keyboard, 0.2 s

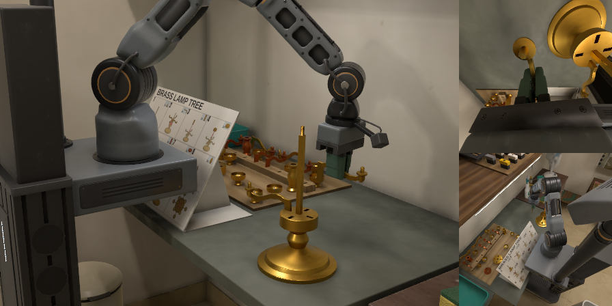R 226 359 1113, -3 100 4, -71 0 -71, 6. Base. Camera 533, 0 28 96, 100 -1 0

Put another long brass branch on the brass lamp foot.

> d6 f3 s51 k1 q1 l1 x6
